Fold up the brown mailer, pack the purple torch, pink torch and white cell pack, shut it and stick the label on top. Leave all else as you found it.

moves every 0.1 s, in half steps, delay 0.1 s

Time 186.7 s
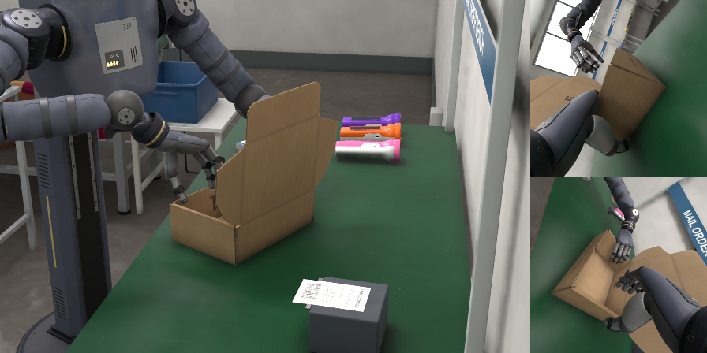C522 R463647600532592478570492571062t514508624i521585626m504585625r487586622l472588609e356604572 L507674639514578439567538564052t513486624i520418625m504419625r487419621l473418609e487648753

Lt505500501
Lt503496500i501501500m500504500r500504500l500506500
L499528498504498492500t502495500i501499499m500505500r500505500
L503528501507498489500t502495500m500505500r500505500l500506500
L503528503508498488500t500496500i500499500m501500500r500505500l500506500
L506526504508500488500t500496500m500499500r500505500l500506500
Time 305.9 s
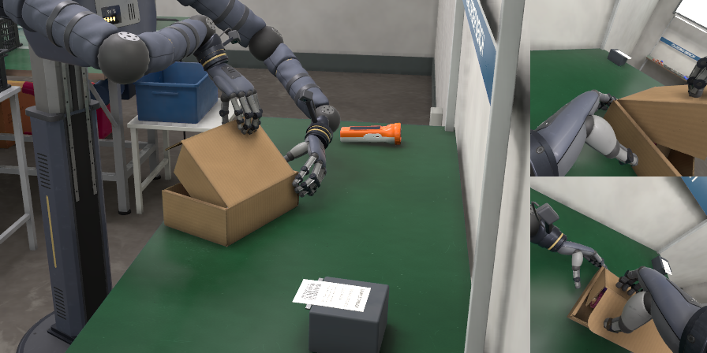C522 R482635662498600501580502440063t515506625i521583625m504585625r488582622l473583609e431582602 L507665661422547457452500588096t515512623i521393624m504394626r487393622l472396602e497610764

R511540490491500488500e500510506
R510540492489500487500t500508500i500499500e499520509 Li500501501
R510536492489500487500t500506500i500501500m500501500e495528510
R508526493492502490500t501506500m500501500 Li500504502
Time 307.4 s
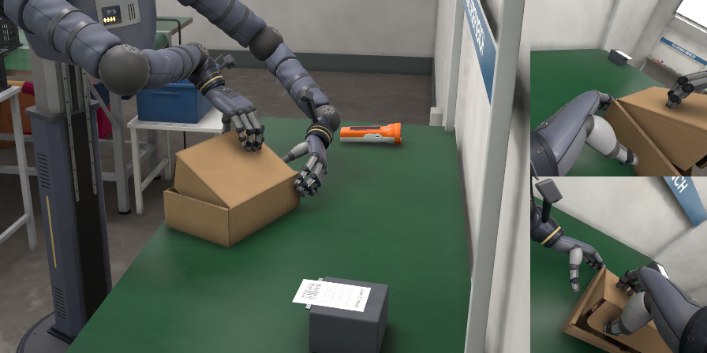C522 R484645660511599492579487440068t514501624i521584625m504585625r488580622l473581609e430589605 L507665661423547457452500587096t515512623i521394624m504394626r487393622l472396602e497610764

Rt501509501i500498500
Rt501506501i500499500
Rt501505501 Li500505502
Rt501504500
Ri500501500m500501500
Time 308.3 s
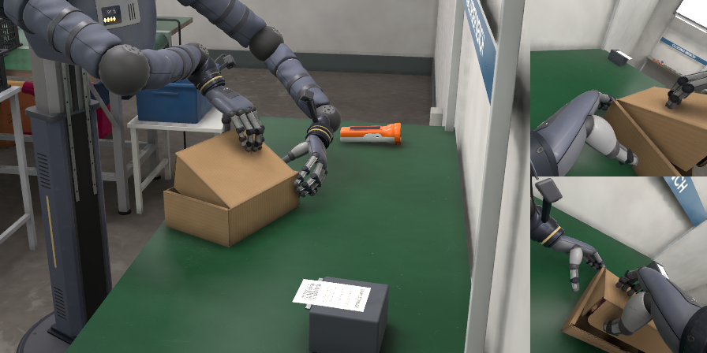C522 R484645660511599491579486441067t515502624i521584625m504585625r488580622l473581609e430589605 L507665660423547457451500587096t515512623i521394624m504394626r487393622l472396602e497610764

R495524504487498481500t500505501i500503500m500502500r500507500l500506500
R493526505487500481500t500507501l500508500
R491524505484500480500t500508500 Li500506502
R491522505485500482500t501509500l500502500
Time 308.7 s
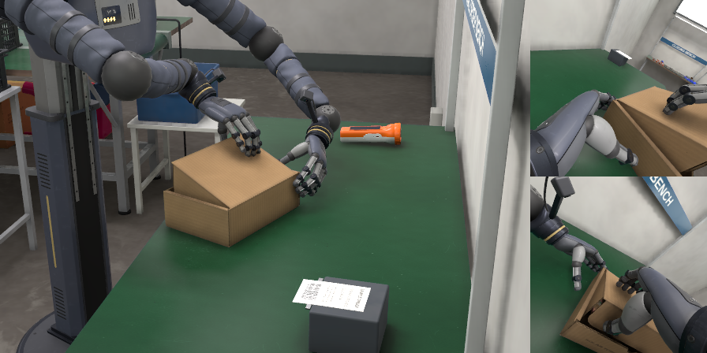C522 R482651662526595481577468445069t515503624i521587625m504587625r488586622l473589609e431593609 L507665661423547457452500587096t515512623i521395624m504394626r487393622l472396602e497610764

R494514502491502488500 Li500508503
R501506497t501507500 Li500509502
Rt501507500 Li500510502
hold
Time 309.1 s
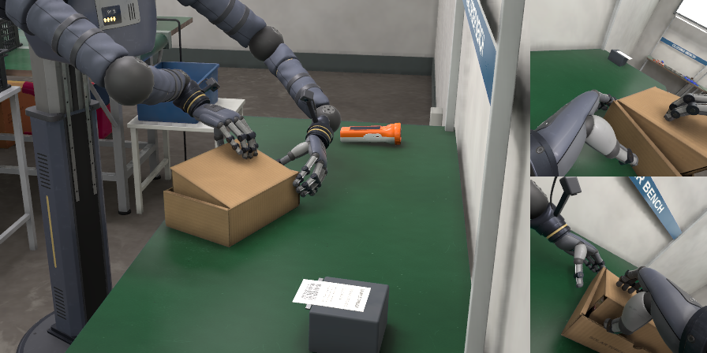C522 R481652663531593478575462446066t515505624i521587625m504587625r488587622l473589609e431596611 L507665660423547457451500587096t515512623i521397625m504394626r487393622l472396602e497610764

Li500509502
hold
Rt501507501 Li500510503
Li500511503
Li500512503
Li500511502
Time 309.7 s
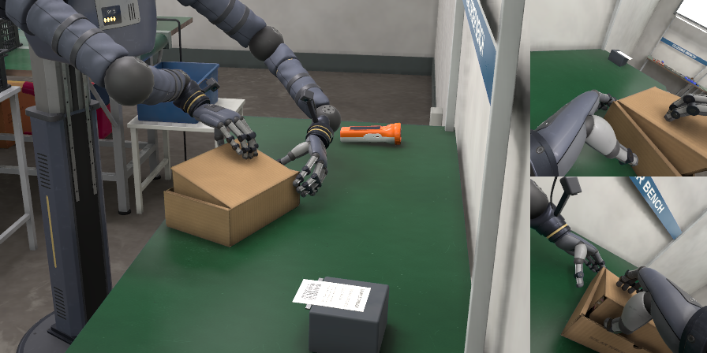C522 R481652663531593478575462446065t515506625i521587625m504587625r488587622l473589609e431596611 L508665660423547457451500587096t515512623i521398625m504394626r487393622l472396602e497610764

hold
hold
hold
Rt502507500
hold
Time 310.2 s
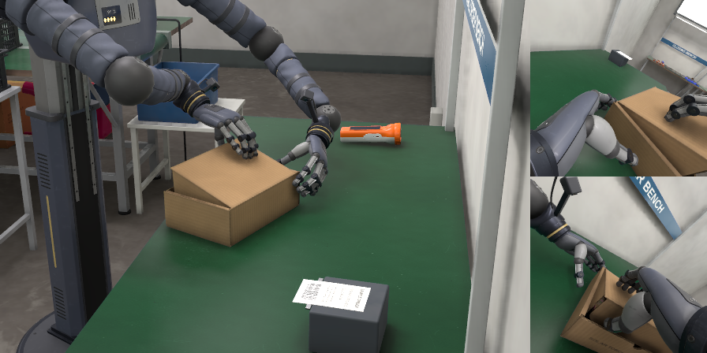C522 R481652663531593478575462446065t515507625i521587625m504587625r488587622l473589609e431596611 L508665660423547457451500587096t515512623i521400626m504394626r487393622l472396602e497610764

hold
hold
hold
Rt502506500
hold
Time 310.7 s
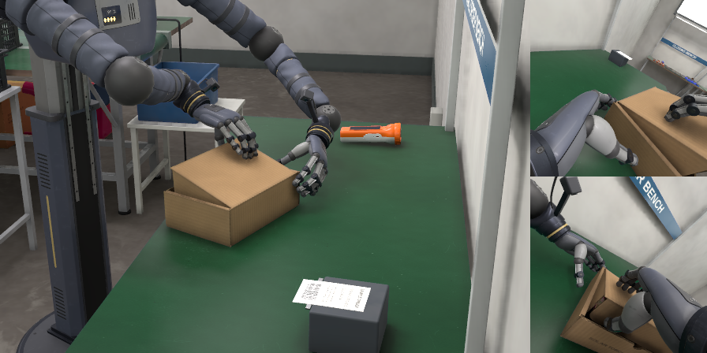C522 R481652663531593478575462446064t515508625i521587625m504587625r488587622l473589609e431596611 L508665660423547457451500587096t515512623i521400626m504394626r487393622l472396602e497610764

Rt502505500
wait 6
Rt501505500
hold
hold
R503498497t501504500m500501500r500501500l500501500
R499498498501500504500t501495501i500509500m500509500r500510500l500508497e503492497
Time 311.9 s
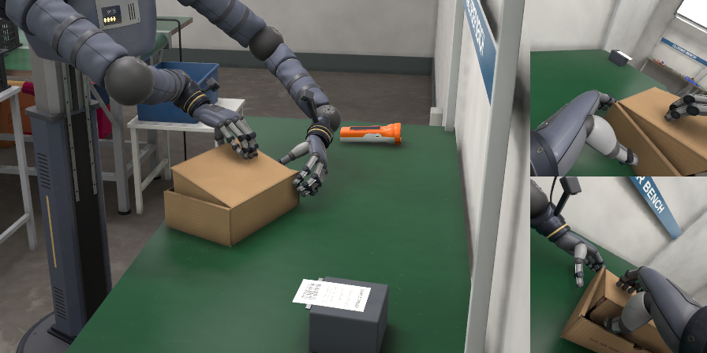C522 R481652663531593478575462446065t515507624i521587625m504587625r488587622l473589609e431596611 L508665660423547457451500587096t515512623i521400626m504394626r487393622l472396602e497610764

R494498502505498507500t501492501i500510500m500510500r500510500
R494498502506498511500t501491500
R492500503509500514500t502494500
R494498502513500517500t501497500
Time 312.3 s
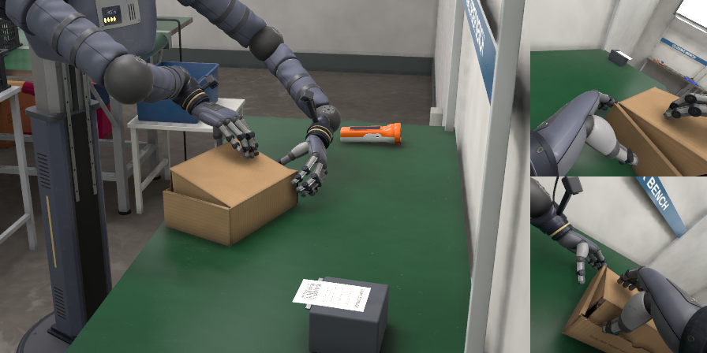C522 R480652664526595481577468445083t515498625i521596626m504596625r487596622l473597606e431595610 L507665661423547457451500587096t515512623i521404626m504394626r487393622l472396602e497610764

R495498504514500520500t500499500
R498498501518500525500t499501500e494490483 Li500501500
R498500501519500529500
R500506500518500525500 L500500500
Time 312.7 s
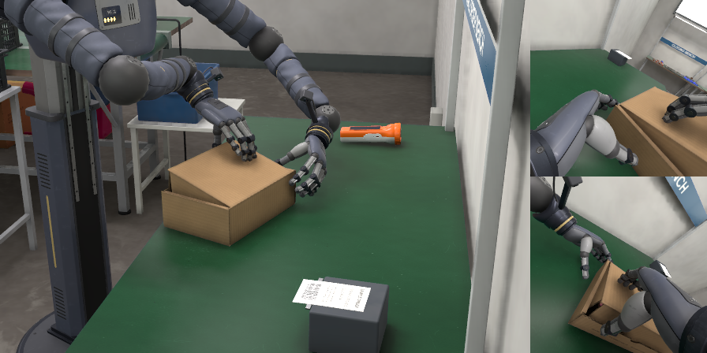C522 R478652665508599494581490442086t516496625i521597625m504598625r487597622l473597606e428593606 L507665661422546457452500588096t515512623i521407627m504394626r487393622l472396602e497610764

R500512500514500520500m500498501 Li500500501
R500516500512500515500m500497501
R500516500510500511500 Li500499500
R500510500505500509500 Li500492498
